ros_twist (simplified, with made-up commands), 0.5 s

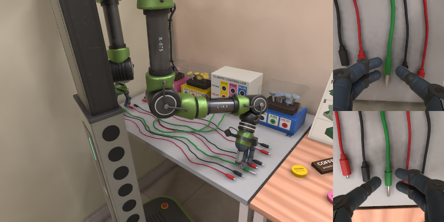R 309 -339 38, 4 -2 -100, 95 32 4, 22, tips 0 -20 145, 12 19 147, -12 19 146. L 110 438 39, 3 4 -100, -99 -15 -4, 21, tips 0 19 145, 12 -18 146, -12 -18 147. Base. Camera -267 -834 701, 41 77 -49, 86 -51 -10

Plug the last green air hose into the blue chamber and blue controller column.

right_twist: {linear: {x: 0.000, y: -0.001, z: -0.030}, angular: {x: 0.00, y: 0.00, z: 0.00}}
right_gripper: {position: 0.022}
right_thumb: {thumb_x: 0.000, thumb_y: 0.000, thumb_z: 0.000}
right_index: {index_x: 0.000, index_y: 0.000, index_z: 0.000}
right_middle: {middle_x: 0.000, middle_y: 0.000, middle_z: 0.000}
left_twist: {linear: {x: 0.006, y: 0.002, z: -0.032}, angular: {x: 0.00, y: 0.00, z: -0.07}}
left_gripper: {position: 0.021}
left_thumb: {thumb_x: 0.000, thumb_y: 0.000, thumb_z: 0.000}
left_index: {index_x: 0.000, index_y: 0.000, index_z: 0.000}
left_middle: {middle_x: 0.000, middle_y: 0.000, middle_z: 0.000}
cmd_vel: {linear: {x: 0.000, y: 0.000}, angular: {z: 0.000}}
